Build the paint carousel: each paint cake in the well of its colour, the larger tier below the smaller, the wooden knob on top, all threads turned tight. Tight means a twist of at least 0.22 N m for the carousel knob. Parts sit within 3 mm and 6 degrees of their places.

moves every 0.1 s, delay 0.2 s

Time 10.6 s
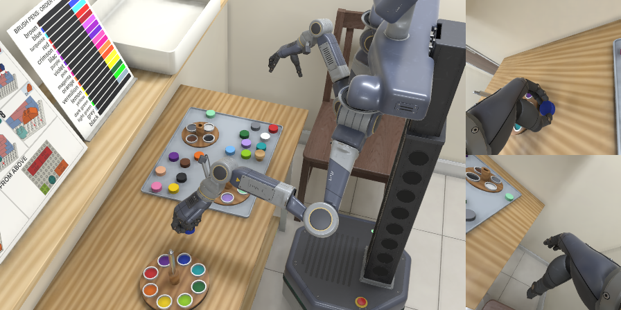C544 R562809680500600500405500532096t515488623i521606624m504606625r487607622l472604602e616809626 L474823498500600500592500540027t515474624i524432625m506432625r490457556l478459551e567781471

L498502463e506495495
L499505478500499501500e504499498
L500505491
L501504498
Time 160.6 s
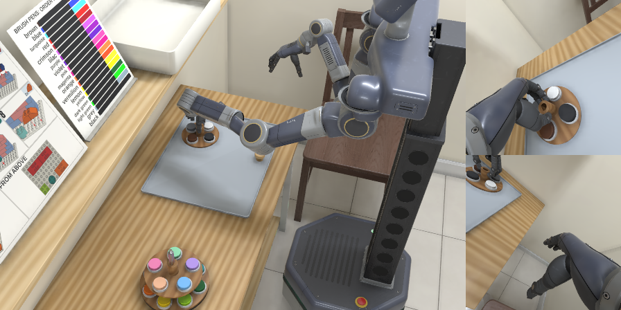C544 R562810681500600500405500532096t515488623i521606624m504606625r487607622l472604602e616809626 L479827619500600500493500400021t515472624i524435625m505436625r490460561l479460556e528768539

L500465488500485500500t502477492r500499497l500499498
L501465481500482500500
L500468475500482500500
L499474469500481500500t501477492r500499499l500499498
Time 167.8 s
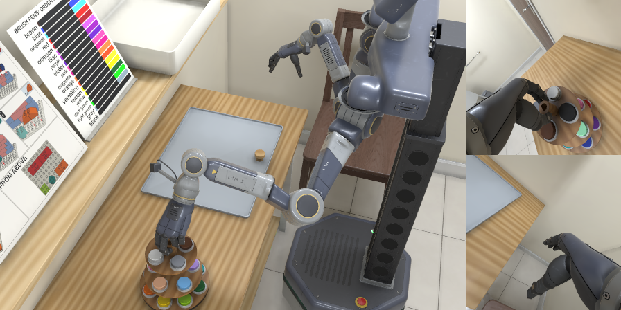C544 R562810680500600500405500532096t515488623i521606624m504606625r487607622l472604602e616809626 L466791460498600498546502589021t515472624i523436625m507436625r490457556l478458551e553765469

hold
L501500501
L501513501500499500500
L501526501500497500500t502477492m500511496e502509504
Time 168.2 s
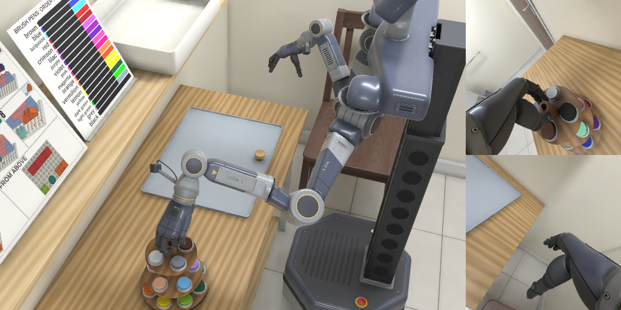C544 R562810680500600500405500532096t515488623i521606624m504606625r487607622l472604602e616809626 L466791460498600498546502589021t515472624i523435625m506436625r490457556l478458551e553765469

L501522500
L502512500i498513496
L502504501t501477492
hold
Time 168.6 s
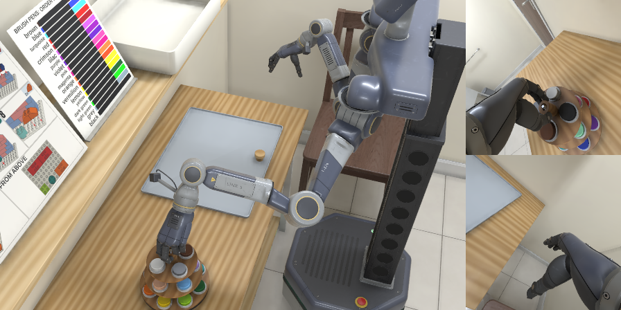C544 R562810680500600500405500532096t515488623i521606624m504606625r487607622l472604602e616809626 L466800460499600498544502590021t516472624i523435625m506436625r490457556l478458551e554768470

L502498500
hold
hold
L502498500500504500500
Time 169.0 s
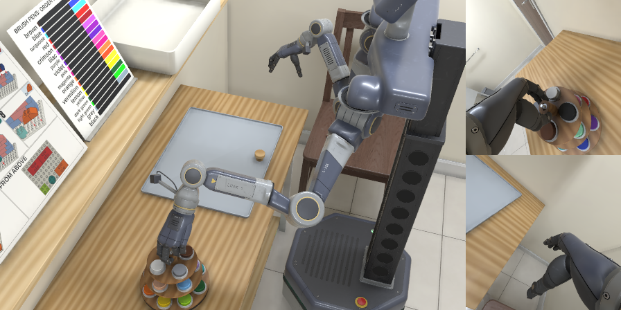C544 R562810680500600500405500532096t515488623i521606624m504606625r487607622l472604602e616809626 L466801460499600498544502590021t516472624i523435625m506436625r490457556l478458551e554769470

L502498500500507500500
L502498501500505500500
Lt499477493
hold
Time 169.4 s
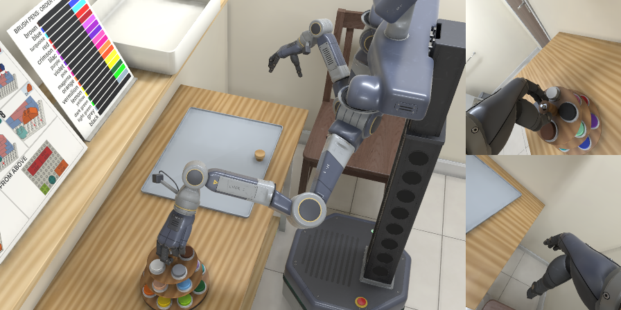C544 R562810680500600500405500532096t515488623i521606624m504606625r487607622l472604602e616809626 L466801460499600499549502587021t516472624i523435625m506436625r490457556l478458551e555770469

hold
L502500500t500488497i499507498m500506498
Lt501500500i500500501m500501500
L502500500t501501500i500498500m500499500
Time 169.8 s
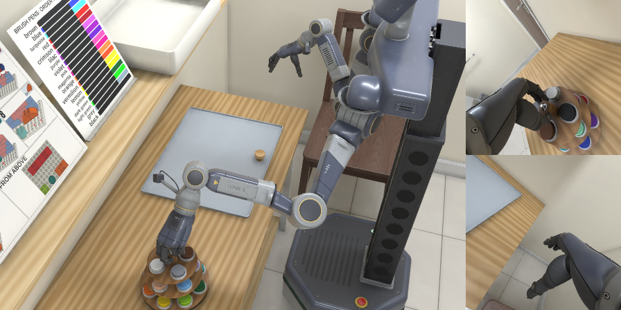C544 R562810680500600500405500532096t515488623i521606624m504606625r487607622l472604602e616809626 L466801460499600499550502587022t515472624i523435625m506436626r490457556l478458551e556770469

Lt500502500i500497500m500497500
Lt500503499i500497499m500496499
Lt500506500i500494500m500492500r500501502l500501501
Lt499505500i500495500m500494500r500502506l501503503
